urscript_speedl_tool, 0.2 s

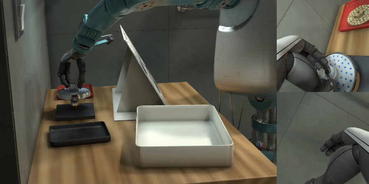R 369 415 1939, -36 84 41, -21 -50 84, 70, tips 15 4 125, 21 89 125, 4 90 125. L -223 357 1448, 1 100 -1, 81 -1 -58, 33, tips 15 -23 124, 21 -72 125, 4 -71 125. Base. Camera 465, -1 26 97, 100 2 0

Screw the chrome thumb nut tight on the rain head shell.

speedl(in_tool([0.000, 0.000, 0.000, 0.00, 0.00, 0.00]), a=5) # right
rq_move(70) # right
set_thumb([0.000, 0.000, 0.000]) # right
set_index([0.000, 0.000, 0.000]) # right
set_middle([0.000, 0.000, 0.000]) # right
speedl(in_tool([0.000, -0.002, 0.002, 0.02, -0.01, -1.46]), a=5) # left
rq_move(167) # left
set_thumb([0.000, 0.000, 0.000]) # left
set_index([0.000, 0.006, 0.000]) # left
set_middle([0.000, 0.000, 0.000]) # left
set_base([0.000, 0.000, 0.00])
